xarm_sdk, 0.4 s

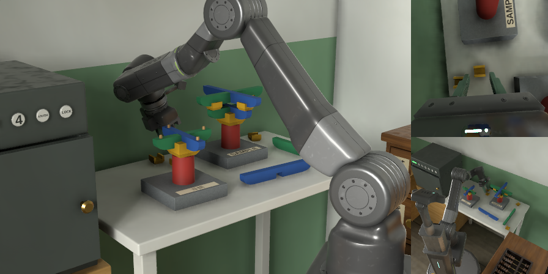R 626 -263 840, -17 -33 -93, -89 46 -1, 46. Base. Camera -103 1054 1310, 41 -87 -28, -90 -43 -1
arm.set_servo_cartesian([625.6, -262.9, 840.5, -179.7, -21.9, -117.3])
arm.set_gripper_position(355)
base.move(0.0, 0.0, 0.0)

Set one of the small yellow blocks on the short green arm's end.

arm.set_servo_cartesian([624.2, -267.0, 828.5, -179.7, -21.9, -117.3])
base.move(-0.1, 0.1, 0.0)
